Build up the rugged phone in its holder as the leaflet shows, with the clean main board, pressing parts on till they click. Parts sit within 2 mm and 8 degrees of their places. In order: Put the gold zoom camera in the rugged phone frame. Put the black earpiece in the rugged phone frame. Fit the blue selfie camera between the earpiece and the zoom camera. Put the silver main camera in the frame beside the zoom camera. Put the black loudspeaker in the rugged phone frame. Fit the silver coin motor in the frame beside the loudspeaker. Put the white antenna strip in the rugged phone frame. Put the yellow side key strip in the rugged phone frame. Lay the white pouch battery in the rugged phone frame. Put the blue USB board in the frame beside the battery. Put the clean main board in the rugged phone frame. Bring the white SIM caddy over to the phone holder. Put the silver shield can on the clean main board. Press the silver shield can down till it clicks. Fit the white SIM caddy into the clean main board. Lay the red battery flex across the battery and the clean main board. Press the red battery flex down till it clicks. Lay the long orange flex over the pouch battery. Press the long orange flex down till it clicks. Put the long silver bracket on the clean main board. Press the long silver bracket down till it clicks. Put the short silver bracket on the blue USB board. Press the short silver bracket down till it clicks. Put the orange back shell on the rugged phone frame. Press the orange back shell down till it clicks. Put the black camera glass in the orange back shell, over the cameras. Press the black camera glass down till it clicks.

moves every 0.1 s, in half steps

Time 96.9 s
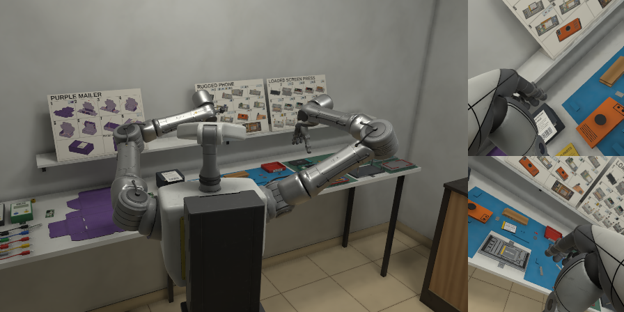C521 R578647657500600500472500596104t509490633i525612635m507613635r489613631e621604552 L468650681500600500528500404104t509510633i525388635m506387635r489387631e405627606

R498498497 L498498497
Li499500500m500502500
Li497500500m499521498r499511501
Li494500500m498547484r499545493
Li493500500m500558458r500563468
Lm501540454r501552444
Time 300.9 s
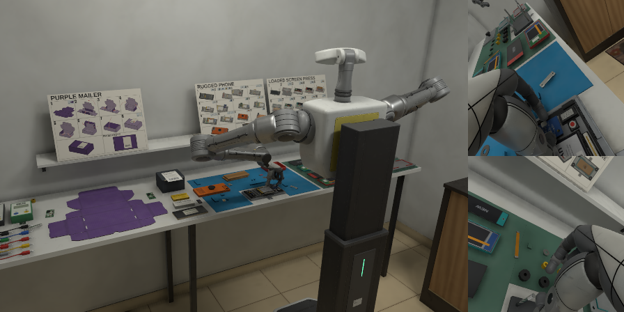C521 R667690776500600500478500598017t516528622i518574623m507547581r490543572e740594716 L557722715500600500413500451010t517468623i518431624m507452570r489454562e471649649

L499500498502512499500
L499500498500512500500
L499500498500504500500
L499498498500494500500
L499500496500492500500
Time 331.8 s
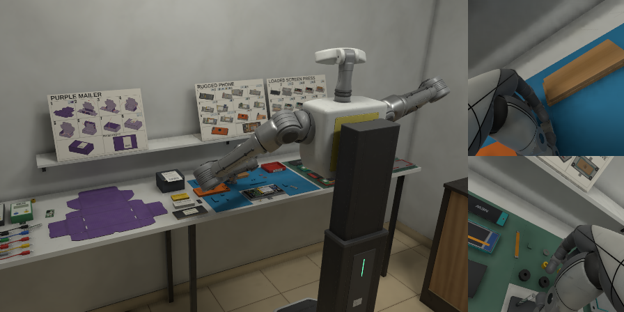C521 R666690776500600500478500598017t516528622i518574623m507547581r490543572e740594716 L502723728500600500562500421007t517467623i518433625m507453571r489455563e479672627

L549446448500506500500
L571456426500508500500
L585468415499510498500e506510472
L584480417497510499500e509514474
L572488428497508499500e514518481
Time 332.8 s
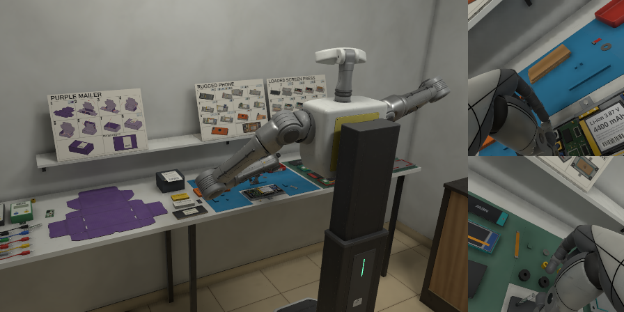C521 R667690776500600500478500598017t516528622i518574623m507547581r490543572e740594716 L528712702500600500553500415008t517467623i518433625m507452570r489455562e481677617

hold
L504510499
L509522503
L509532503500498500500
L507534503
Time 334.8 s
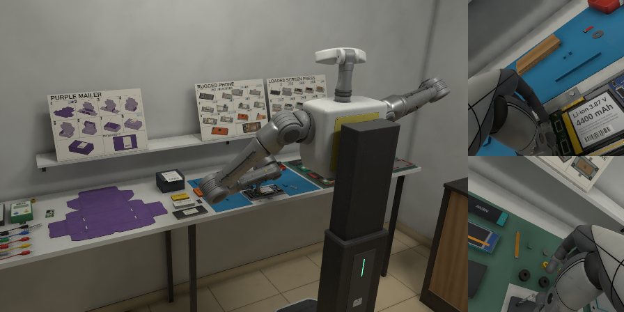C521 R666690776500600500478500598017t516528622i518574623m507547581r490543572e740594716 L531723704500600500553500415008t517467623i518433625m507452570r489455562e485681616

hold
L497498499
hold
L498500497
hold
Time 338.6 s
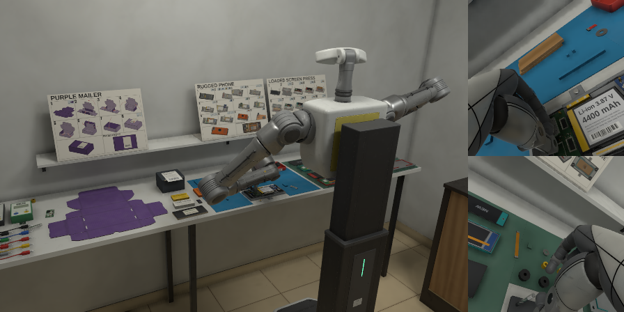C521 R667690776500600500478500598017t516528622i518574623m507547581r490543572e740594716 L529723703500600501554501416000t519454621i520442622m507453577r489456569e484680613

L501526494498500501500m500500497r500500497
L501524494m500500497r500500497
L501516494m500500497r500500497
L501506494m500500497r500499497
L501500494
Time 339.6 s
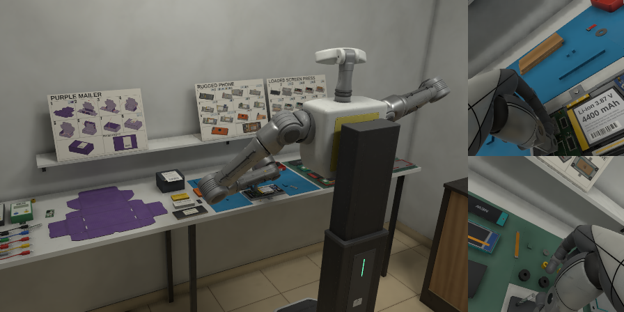C521 R667690776500600500478500598017t516528622i518574623m507547581r490543572e740594716 L529723703500600500554500416000t519454623i520442624m507452570r489455562e484680614

L499496498
L498480497t500499498i500502498m500500502r500500502
L491460494t499506499i499497499m500500506r500501506
L470440484500498500500t498510500i498493500m500502509r500502507e469466494
L446432473500496500500m500501508r500501507e453446476
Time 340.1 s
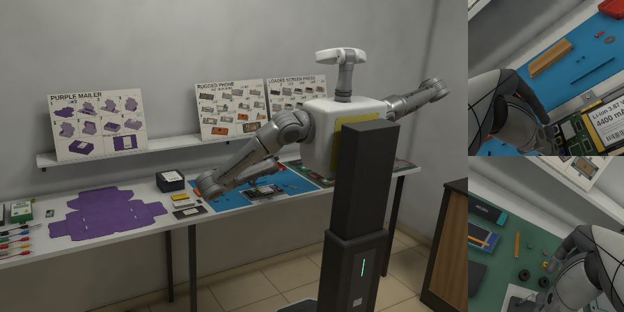C521 R667690777500600500478500598017t516528622i518574623m507547581r490543572e740594716 L525714701500600500554500416000t518461622i519437624m507454577r489456569e481677614

L420432462500494500500t499506500i499496500m500501504e443426451
L405440455500494500500i500498500m499499502r500500502e462440422
L410452459500496500500e526518401
L422466463500496500500e584588410
L423474460498494501500e598594430
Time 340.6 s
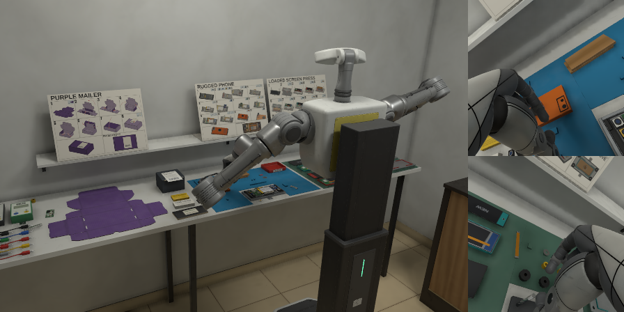C521 R666690776500600500478500598017t516528622i518574623m507547581r490543572e740594716 L503701691501600500558499418005t517465622i519434624m506453580r489456572e481675594

L410472455499492503500e554538437
L393470448499490503500
L384472445499490503500
L382472446501492502500
L392474450501492502500
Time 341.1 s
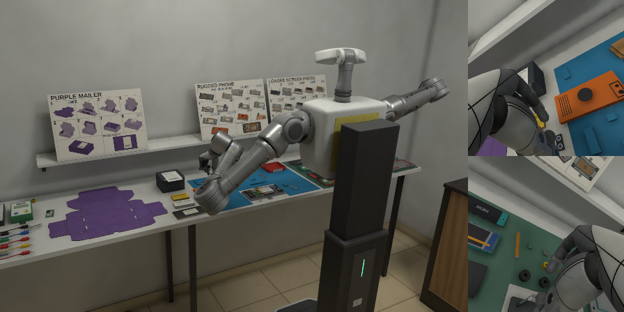C521 R666690776500600500478500598017t516528622i518574623m507547581r490543572e740594716 L475693678501600500563499423005t517465622i519434624m506453580r489456572e485670575

L408478456
L432484466499494503500
L453490476
L474496486
L491498494
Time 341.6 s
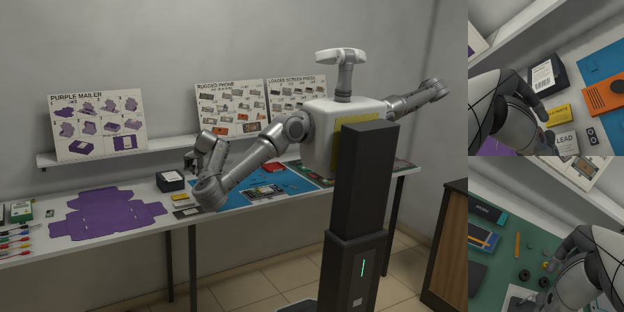C521 R666690776500600500478500598017t516528622i518574623m507547581r490543572e740595716 L461690672500600500566500425005t517465622i519434624m506453580r489456572e484663566

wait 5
L502498499
hold
hold
hold
B499503500
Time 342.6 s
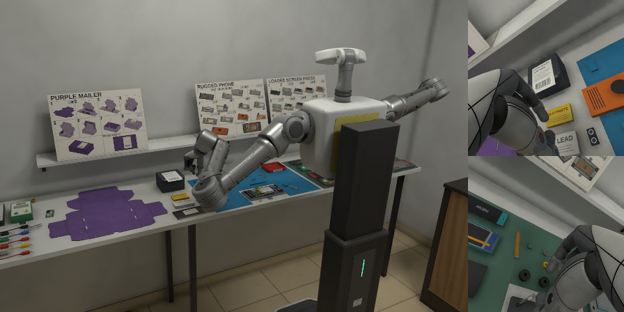C521 R666690776500600500478500598017t516528622i518574623m507547581r490543572e740595716 L461690672500600500566500425005t517465622i519434624m506453580r489456572e484663567

B496513500
B491527500
B487540500
B484550501
B482555501
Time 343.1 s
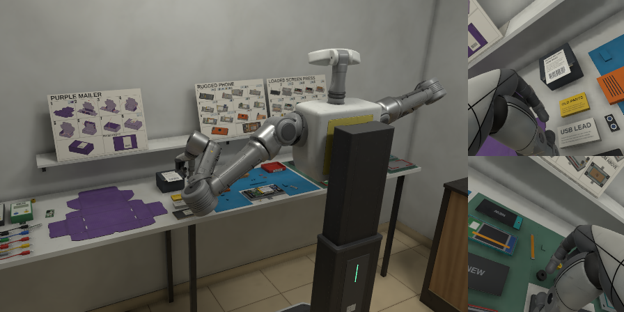C521 R655690765500600500478500598017t516528622i518574623m507547581r490543572e728594704 L449690660500600500566500425005t517465622i519434624m506453580r489456572e473663554

B482555500
B485549500
B488538500
B492525500
hold
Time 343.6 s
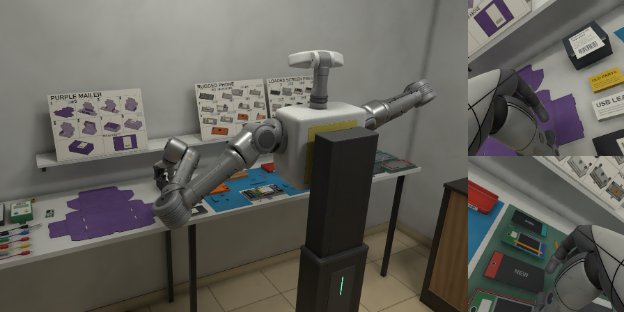C521 R637690748500600500478500598017t516528622i518574623m507547581r490543572e712595688 L432691643500600500566500425005t517465622i519434624m506453580r489456572e455663538

hold
hold
hold
hold
hold
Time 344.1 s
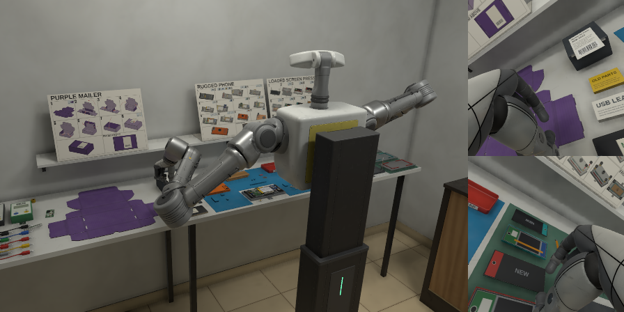C521 R638691748500600500478500598017t516528622i518574623m507547581r490543572e711594687 L433690643500600500566500425005t517465622i519434624m506453580r489456572e455663538

hold
hold
hold
hold
R498498497
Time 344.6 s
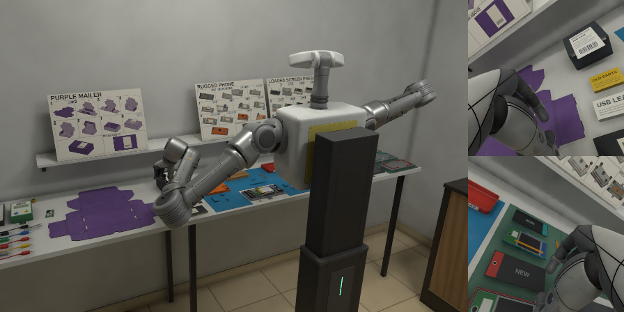C521 R637690748500600500478500598017t516528622i518574623m507547581r490543572e711595687 L432690643500600500566500425005t517465622i519434624m506453580r489456572e455663538

R484500487500496500500t500503500i500497500
R467502476500490500500t501504500i501496500
R444504463500484500500t501504500i501496500
R430506456500480500500t501504500i501496500
R439506459500482500500t501504500i500496500
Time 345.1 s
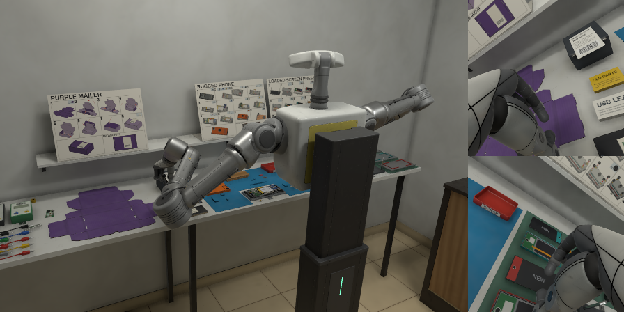C521 R629691742500600500470500595011t517531622i518570623m507547581r490543572e710601691 L432690643500600500566500425005t517465622i519434624m506453580r489456572e455663538

R456504469500488500500t501504500i500496500
R464502476500490500500t500502500i500498500m500500499r500500499
R468502478500490500500t500505499i500495498m500500497r500500497
R467504476500490500500t500499500i499500500m499500500r499500500e487518521
R466504477498490501500t500502500i500498500m499500500r499500500e478492532
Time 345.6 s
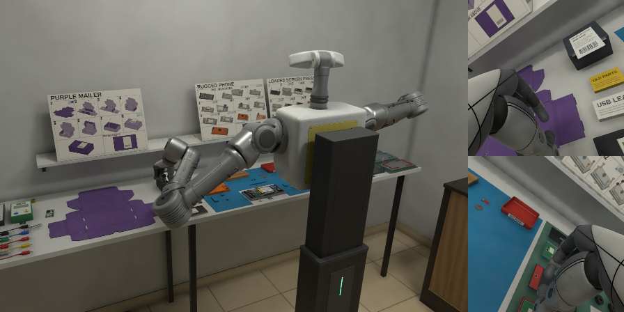C521 R616693735500600500459500591002t518537621i519565622m507547579r489543570e708609695 L432690643500600500566500425005t517465622i519434624m506453580r489456572e455663538

R468504481501492502500t500499501i500502501m500500502r500500501e466466542
R474502483500494500500t500503499i500498499m501500500e460454544
R480500484500494500500t500499500i500500501m500500501e464458536
R482500483498494501500e469466530
R482502483498494501500i500500501e468476528
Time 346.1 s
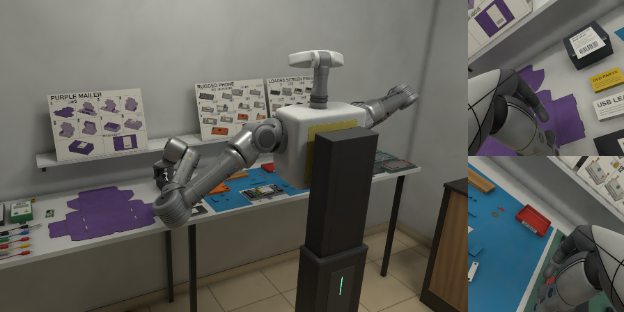C521 R609693731500600501453499588003t517537622i519566624m507547580r489543571e699600705 L432690643500600500566500425005t517465622i519434624m506453580r489456572e455663538

R482502483497494499500e468478528
R480502484499494498500e473484528
R478502486500494500500e468484528
R480502484500494500500e469488526
R464504476500490500500e446484541
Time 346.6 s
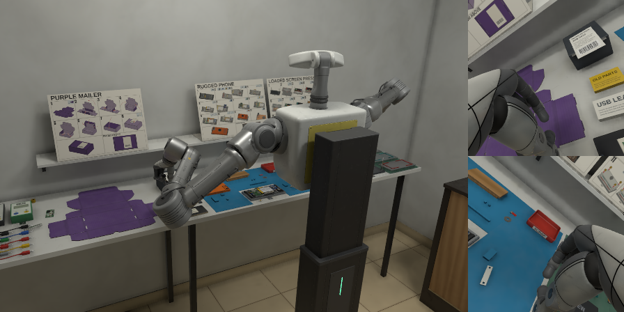C521 R604694727500600500448500585003t517536622i519565624m506547580r489543571e691596712 L432690643500600500566500425005t517465622i519434624m506453580r489456572e455663538

R432510456500480500500e398478570
R406514442500474500500e360480586
R396516435499472498500e353498579
R398518433499470498500e374528560
R400518432500470500500e397560544
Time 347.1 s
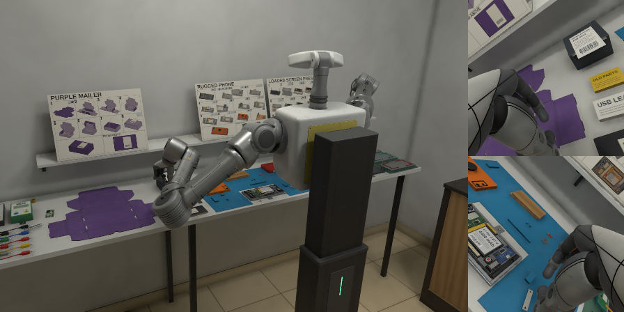C521 R580698713500600500431500572003t517536622i519565624m506547580r489543571e660595730 L432691643500600500566500425005t517465622i519434624m506453580r489456572e455663538

R400522432498472501500e395562537
R401524434498472501500e382550528
R400526437501472502500e376542520
R399530435501472502500e374542509
R407536440499474503500e385540500 Le498500504
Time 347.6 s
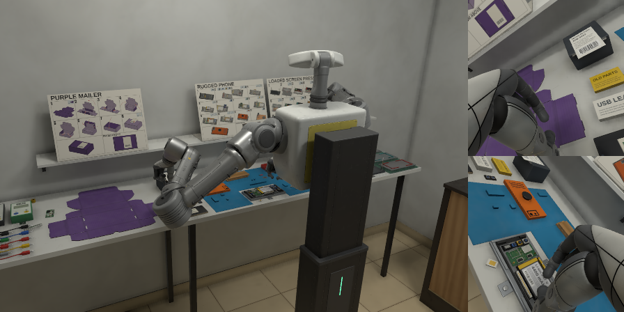C521 R556704698501600501416500554003t517536622i519565624m506547580r489543571e628609736 L432690643500600500566500425005t517465622i519434624m506453580r489456572e455663538

R418540446499476503500
R439540459499482503500
R466540474498488501500
R485528488
R497514495
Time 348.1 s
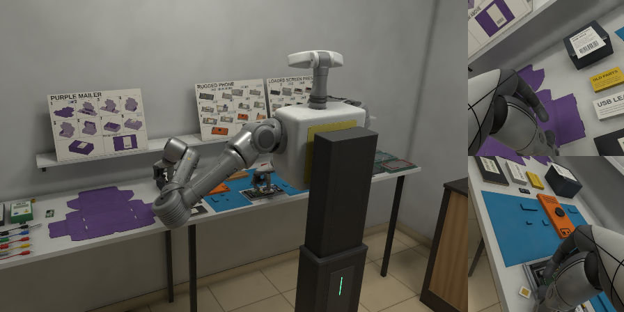C521 R539716687501600500408501539003t517536622i519565624m506547580r489543571e611619734 L432690643500600500566500425005t517465622i519434624m506453580r489456572e455663538

R502504499501500502500
hold
R503498501
R503502498
R502514492e492510498
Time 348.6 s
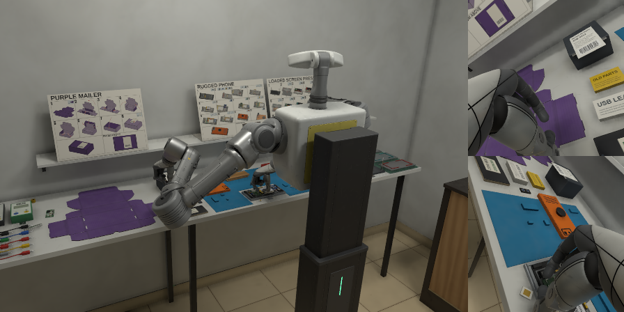C521 R539717686500600500408500539003t517536622i519565624m506547580r489543571e611620734 L432690643500600500566500425005t517465622i519434624m506453580r489456572e455663538

R501526487e488522496
R501534487e491534494
R502536492e497534495
R502532496e499528496
R503526498e503522498
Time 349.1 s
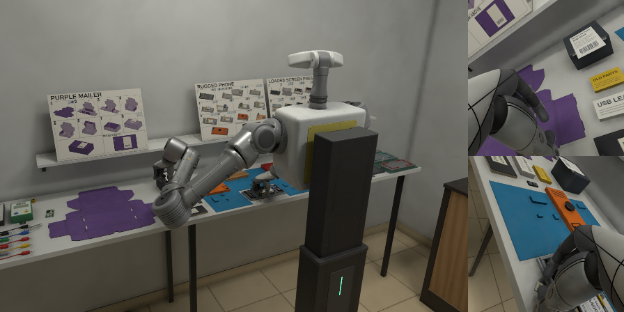C521 R538724684500600500408500539003t517536622i519565624m506547580r489543571e609628733 L432690643500600500566500425005t517465622i519434624m506453580r489456572e455663538

R503518498e502514499
R502510499
R503504501
hold
Ri499502500
hold
